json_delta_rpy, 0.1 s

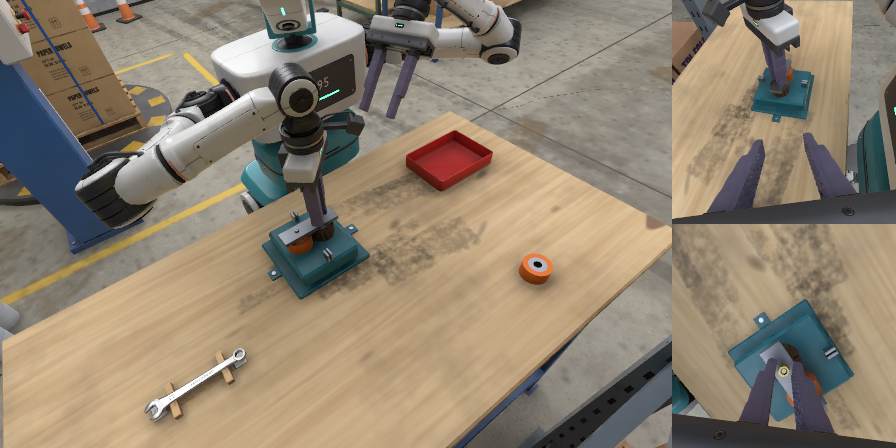R 361 -176 978, 0 0 -100, 70 -72 0, 21. L 296 39 1087, 19 -63 -76, -96 -29 0, 52. Camera 805 -408 1488, -58 35 -74, 60 79 -10

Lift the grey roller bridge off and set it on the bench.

{"right": {"rotation": {"roll": 0.0, "pitch": 0.0, "yaw": -5.7}}}
